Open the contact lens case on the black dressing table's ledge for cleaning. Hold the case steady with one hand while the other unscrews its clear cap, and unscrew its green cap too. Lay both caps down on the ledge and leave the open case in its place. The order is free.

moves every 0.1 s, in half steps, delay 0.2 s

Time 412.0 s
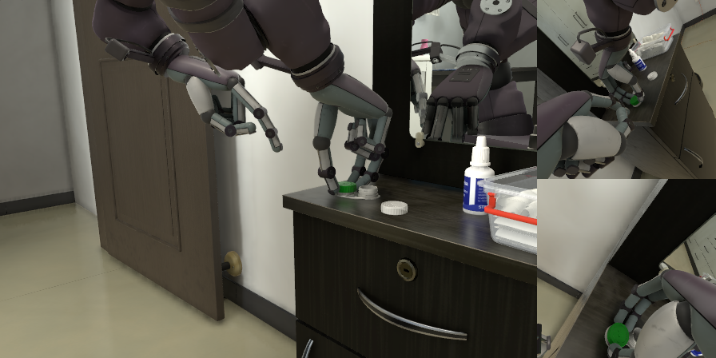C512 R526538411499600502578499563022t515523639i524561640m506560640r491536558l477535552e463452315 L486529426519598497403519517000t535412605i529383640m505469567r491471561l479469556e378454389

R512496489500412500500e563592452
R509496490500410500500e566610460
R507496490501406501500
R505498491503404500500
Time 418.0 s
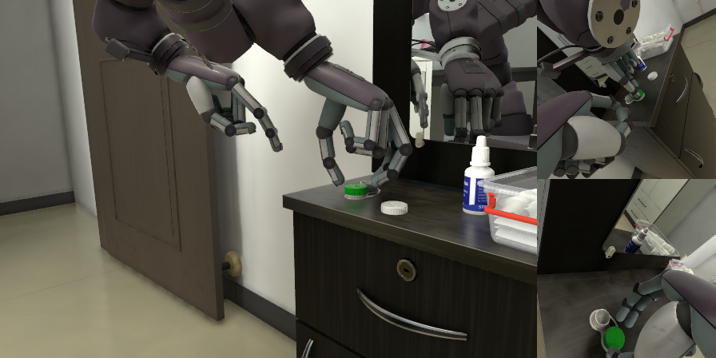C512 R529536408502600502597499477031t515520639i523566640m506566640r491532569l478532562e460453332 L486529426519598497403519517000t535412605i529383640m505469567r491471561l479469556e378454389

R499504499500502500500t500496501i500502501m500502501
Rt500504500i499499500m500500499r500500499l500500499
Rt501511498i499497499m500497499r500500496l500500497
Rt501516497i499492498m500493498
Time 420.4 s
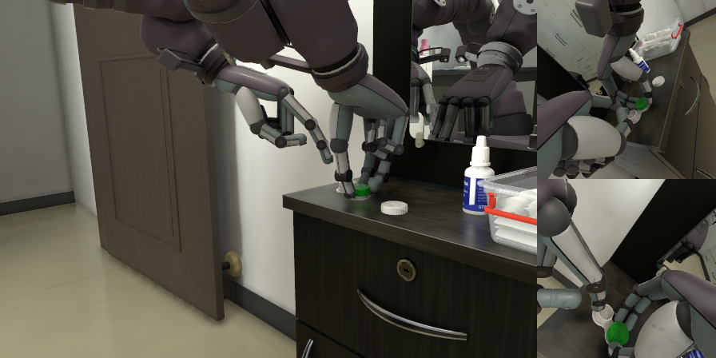C512 R529538407499600503572499569023t516525639i524563640m506562640r491537558l477536552e462451313 L503533422518598497403519517000t535412605i529383640m505469567r491471561l479469556e390472388

hold
hold
hold
L504500498
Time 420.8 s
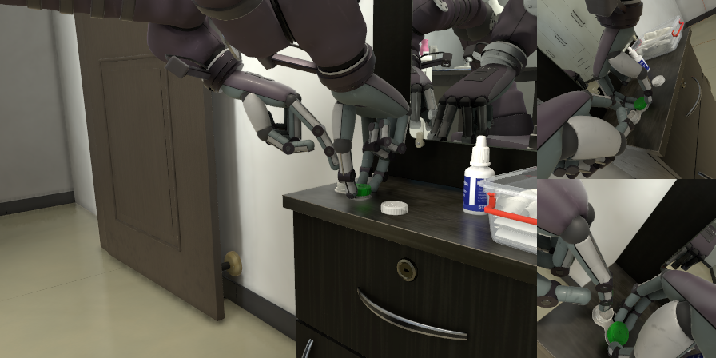C512 R530538406499600503567498574023t516525639i524563640m506562640r491537558l477536552e463452312 L505535422519598497403519517000t535412605i529383640m505469567r491471561l479469556e392475388

L511502497
L517508496
L517512496
L513512498
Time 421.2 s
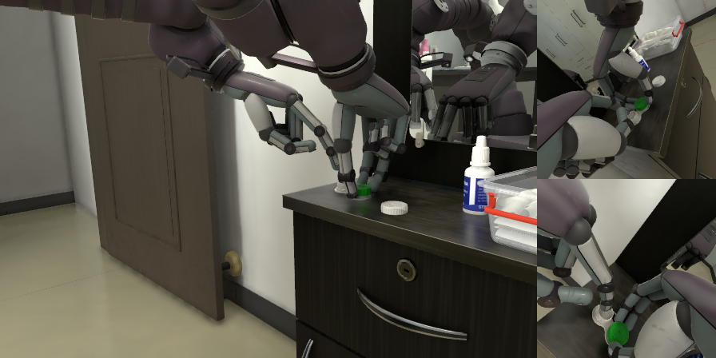C512 R530538406499600503567498574023t516525639i524563640m506562640r491537558l477536552e463452312 L507535421519598497403519517000t535412605i529383640m505469567r491471561l479469556e393477388

L507510498
L503506500
hold
L497502500
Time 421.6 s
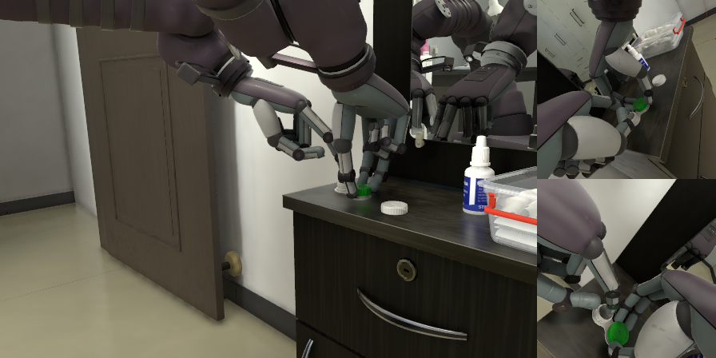C512 R530538406499600503567498574023t516525639i524563640m506562640r491537558l477536552e463452312 L509537421519598496403519517000t535412605i529383640m505469567r491471561l479469556e394481389

L497506500
L497510500
L497514500
L497516500
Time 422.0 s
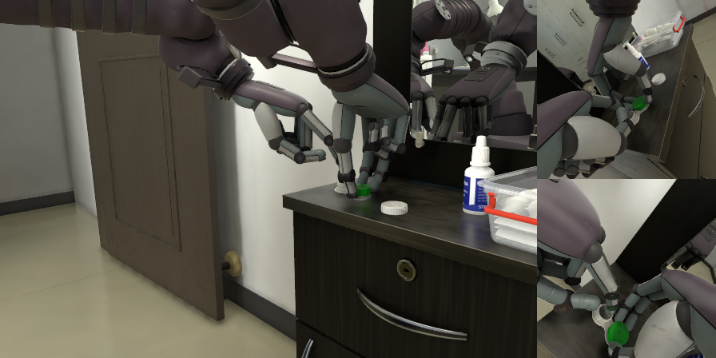C512 R530538406499600503567498574023t516525639i524563640m506562640r491537558l477536552e463452312 L509538421519598497403519517000t535412605i529383640m505469567r491471561l479469556e394482389

L499518499
L497518497
Ri498493498m500492497 L496518499
L494518500
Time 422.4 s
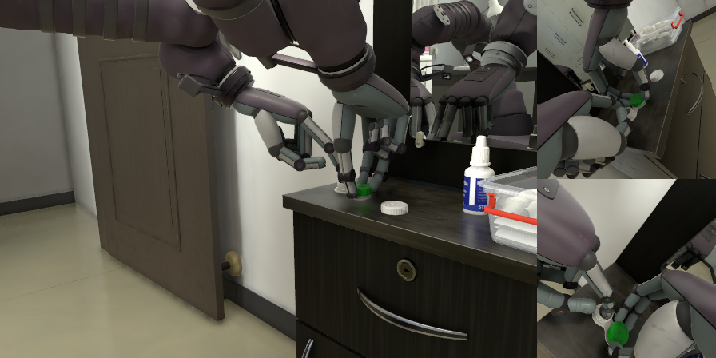C512 R530538406499600503567498574023t516525639i524563640m506562640r491537558l477536552e463452312 L509541421519598497403519517000t535412605i529383640m505469567r491471561l479469556e395483389

Rt501510498i499494499m500494498 L494520500
Rt500504499i500498499m500498499 L493522499i500502501
Rt500499500i501501500m500501500 L493526499
Rt500497500i500503500m500503500 L491530498i499504502
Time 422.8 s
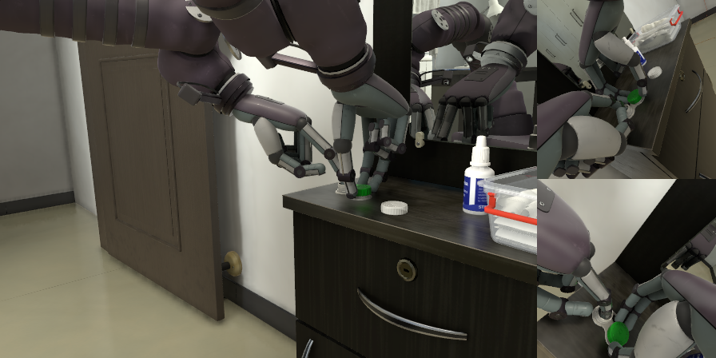C512 R530538406499600503567498574023t516525639i524563641m506562640r491537558l477536552e463452312 L509543421520598496404521517000t535412605i530380639m505469567r491471561l479469556e394482389

R497498500500502500500t500496500i500503500m500504500 L491534498
R499498501500518500500t500497500 L491534498i499507503
R499500501500536500500 L490534499
R497498503499558499500 Li499514506
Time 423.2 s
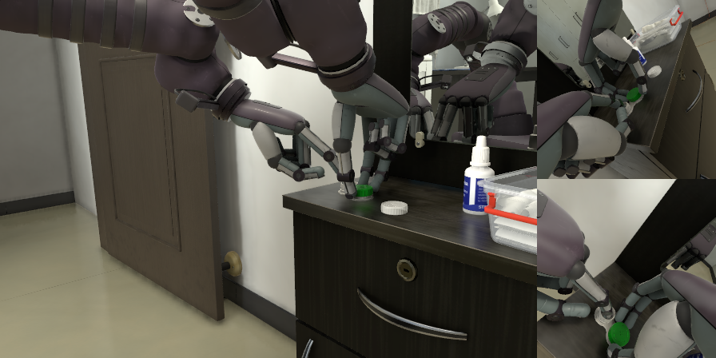C512 R530538406499600503567498574029t516522639i524566641m506565640r491537558l477536552e463452312 L509545422522597496404523517000t535412605i530375637m505469567r491471561l479469556e394481390

R497498503499576499500e484486542 Li499516507
R499498504499586499500m500499499 L491526498i499518508
R502498504500588497500i500499500m500498499 L491526498i499520508
R502498504498578496500 Li498521509
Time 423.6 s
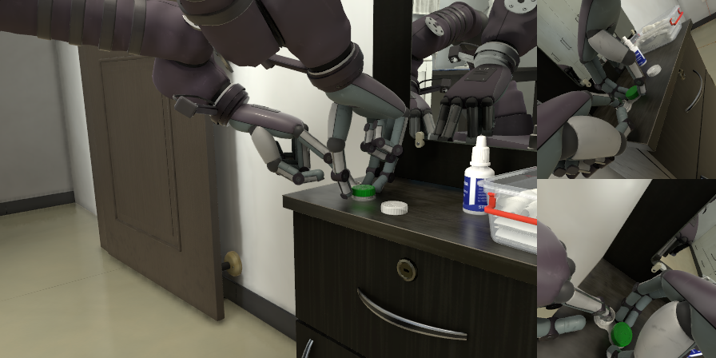C512 R530538407500600502587499549032t515520639i524567641m506568641r491537558l477536552e460449318 L509546422524597495404525517000t535412605i530371635m505469567r491471561l479469556e393480391

R501498501497562497500 Li498522509
R499496501499540499500m500498500 Li498523509
Rm500499500 Li498522508
Li498523508
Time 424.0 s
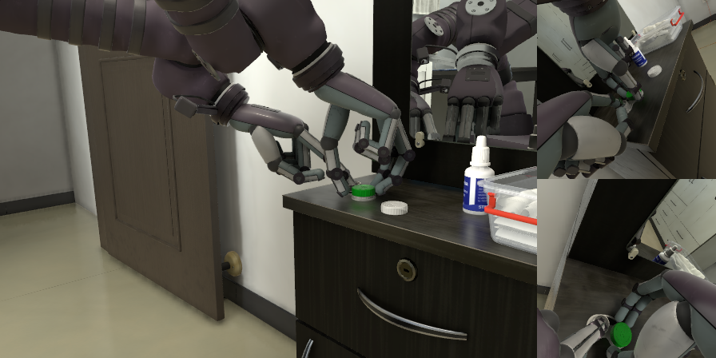C512 R530538407502600502599498512031t515520639i524566641m506566640r491537558l477536552e460450324 L509545422525597495405525516000t535412605i531372636m505469567r491471561l479469556e393480391

R499498501 Li498524509
Li498525509
Li498527509
Li497529509
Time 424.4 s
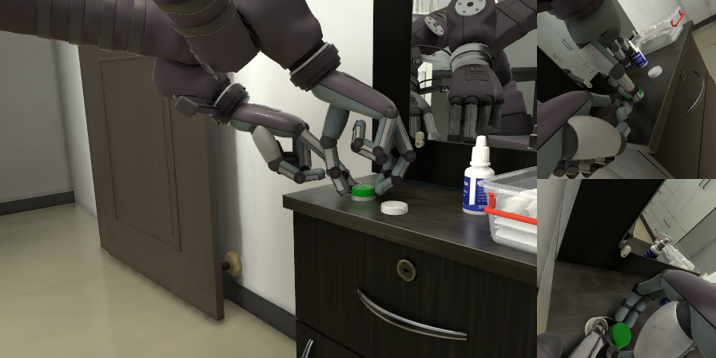C512 R530538407502600501600498503031t515520639i524566641m507566640r491537558l477536552e460451326 L509545421525597495405525516000t535412605i530374637m505469567r491471561l479469556e393480391

Li497530509
R499498499500502500500 Li497531509
R500498497500504500500m499500500 L487534499i497533509
R503498497500508500500m500501500 L487538499i497533508
R503498497500508500500t500498500m500500501r500498505l501498504 L486542501i496534508
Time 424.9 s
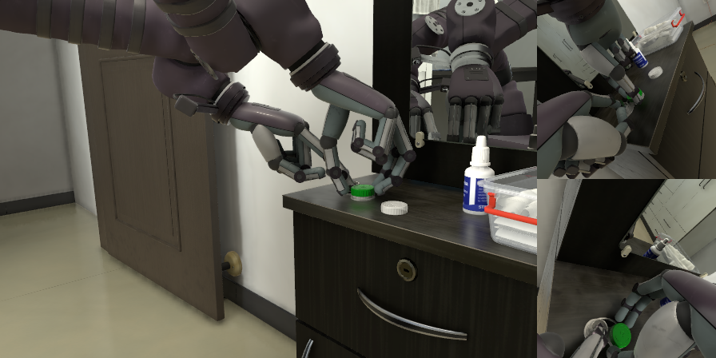C512 R530538407502600501600498503031t515520639i524566641m506566640r491537558l477536552e460451327 L510545421525597495405526516000t535412605i530378638m505469567r491471561l479469556e393480391

R503498497500508500500r500498506l501498505 L484544499i496534507
R501496499r500498506l500498505 Li496534507
Rr500498506l500499506 Li496535507
Rr500498506l500498505
